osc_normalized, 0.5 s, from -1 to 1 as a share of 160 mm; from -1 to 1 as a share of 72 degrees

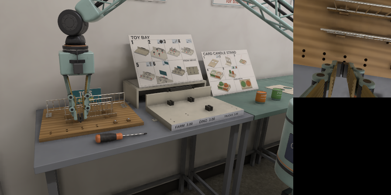R 903 -433 89, 3 -1 -100, -100 6 -3, 22. Base. Camera 1006 392 411, -41 -86 -31, -90 43 0

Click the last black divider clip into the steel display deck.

[-0.717, 0.122, 0.013, 0.002, 0.002, 0.013, 1.00, 0.000, 0.000, 0.000]
